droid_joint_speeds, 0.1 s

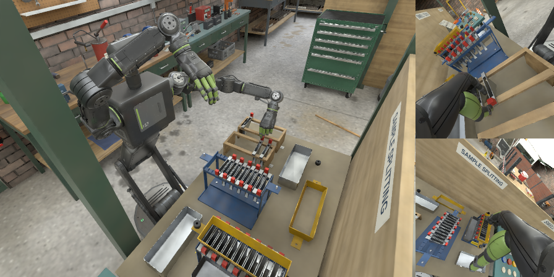R joints 143 11 -89 74 -76 98 -116, 428 9 624, 0 0 -100, 100 0 0, 96, tips 15 -12 123, 21 106 124, 4 106 125, -13 107 122, -28 104 102. L joints 53 63 -48 59 109 -89 -91, 464 456 151, -1 -1 -100, -16 99 -1, 15, tips 15 -26 124, 15 -68 126, 7 -44 74, -10 -41 66, -22 -39 59. Torso joints 454. Base. Camera 892 -489 1024, -50 55 -67, 77 64 -5

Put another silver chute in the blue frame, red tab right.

[0.00, 0.00, 0.00, 0.00, 0.00, 0.00, 0.00, 0.00, 0.000, 0.000, 0.000, 0.000, 0.000, 0.000, 0.000, 0.000, 0.000, 0.000, 0.000, 0.000, 0.000, 0.000, 0.000, -0.10, -0.10, -0.01, -0.14, -0.03, 0.09, -0.14, 0.84, 0.000, 0.000, 0.000, 0.000, 0.000, 0.000, 0.000, 0.000, 0.000, 0.000, 0.000, 0.000, 0.000, 0.000, 0.000, 0.000, 0.000, 0.000, 0.00]
